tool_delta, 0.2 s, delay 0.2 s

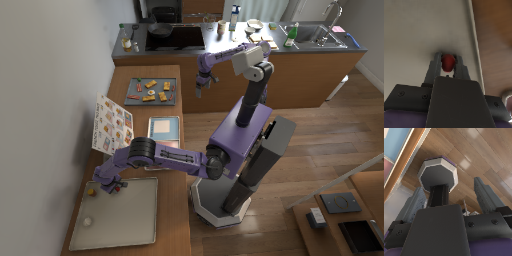R 85 766 862, 0 100 0, 57 0 82, 94. L -397 1025 332, 0 100 0, 43 0 90, 26. Base. Camera 1044, 2 80 60, 100 -2 0

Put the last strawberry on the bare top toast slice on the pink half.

L498505463500500500498 B500500500
